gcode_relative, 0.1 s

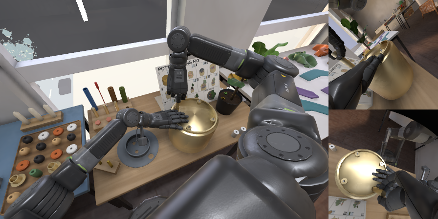R 372 -376 275, 34 -24 -91, -75 50 -42, 14, tips 15 36 123, 23 65 125, 6 64 125, -10 40 64, -21 40 58. L 323 -286 125, -8 -30 -95, 29 91 -31, 30, tips 56 -104 74, 27 -143 96, 4 -154 101, -18 -145 97, -39 -123 85. Base. Head -38 48. Camera 65 -50 680, 51 -41 -76, -62 -79 2

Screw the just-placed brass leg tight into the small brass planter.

T1 G91 G1 X-0.4 Y-0.1 Z-0.4 A-0.2 B-0.3 C-11.5 S0.0
T1 M100 (index) -0.2 -1.2 -0.1
T1 M100 (ring) 0.0 0.0 -1.8
T2 G91 G1 X0.0 Y0.0 Z0.0 A0.0 B0.0 C0.0 S15.2
T2 M100 (thumb) 3.2 1.2 -0.3
